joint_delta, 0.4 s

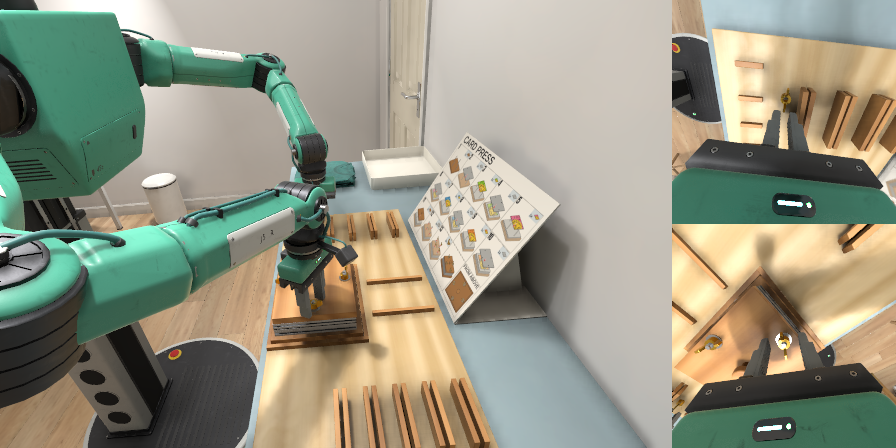R joints 68 49 -92 108 70 -77 -89, 522 -233 896, 0 0 -100, -50 -87 0, 42. L joints 77 35 -109 101 -107 68 157, 530 146 860, 0 1 -100, 100 -8 0, 12. Torso joints 739. Base. Camera 575 -731 1360, 0 86 -51, 100 -5 -7

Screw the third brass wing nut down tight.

R507535509493517502455500 B500500500
